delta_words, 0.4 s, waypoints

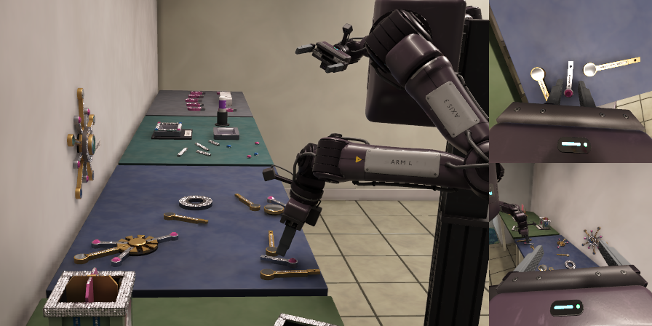R 215 141 1701, -65 7 -75, -71 -39 58, 110. L 100 497 1121, -29 95 9, 30 0 96, 30. Base. Camera 539, 1 27 96, 100 -3 0

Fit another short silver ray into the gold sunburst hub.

R right 0 tipaway 0 L left 4 down 16 tipaway 0 B500499500
